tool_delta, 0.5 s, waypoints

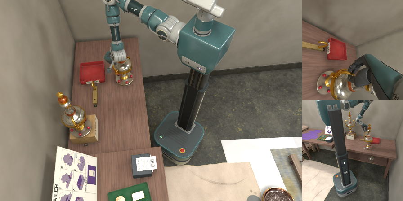R -251 1168 1002, 17 93 31, -86 -2 51, 7, tips 15 35 125, 24 57 126, 6 58 125, -10 43 56, -22 42 51. Base. Camera 2165, 0 86 52, 100 0 0

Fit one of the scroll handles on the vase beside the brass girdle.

R503499509500500500493t501510497i499494498m500495498r500500500l501499500 B500500500
